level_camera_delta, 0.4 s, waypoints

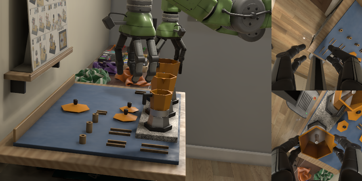R 136 320 1589, 0 100 0, -86 0 -50, 87, tips 18 -52 146, 18 51 147, -18 51 147, -18 -51 146. L 14 244 1050, 0 100 0, -48 0 88, 61, tips 18 38 146, 18 -38 147, -18 -38 147, -18 38 147. Base. Camera 1329, 2 26 96, 100 -8 0

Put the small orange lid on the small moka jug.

R501484500500500500511t500494500i500505500m500505500r500494500 L500500500500501500500t500500500i500499500m500500500r500500500 B500500500
